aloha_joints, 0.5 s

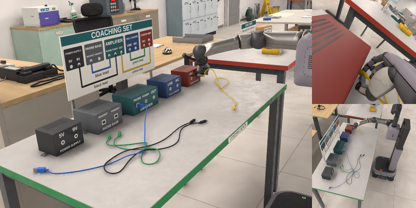R joints 92 8 72 44 67 93 -45, 659 -136 34, 26 -1 -97, -7 -100 0, 0, tips 13 31 89, 15 53 93, 4 33 54, -8 34 52. Torso joints 677. Base. Camera -206 1500 546, 55 -76 -34, -82 -57 -6
[1.605, 0.143, 1.249, 0.761, 1.178, 1.618, -0.780, 0.00, 0.013, 0.031, 0.089, 0.015, 0.053, 0.093, 0.004, 0.033, 0.054, -0.008, 0.034, 0.052, 0.677, 0.000, 0.000, 0.000]

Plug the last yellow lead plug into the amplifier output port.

[1.604, 0.143, 1.248, 0.759, 1.177, 1.618, -0.780, 0.13, 0.015, 0.023, 0.090, 0.014, 0.058, 0.092, 0.006, 0.035, 0.061, -0.008, 0.034, 0.055, 0.676, 0.000, 0.000, 0.000]
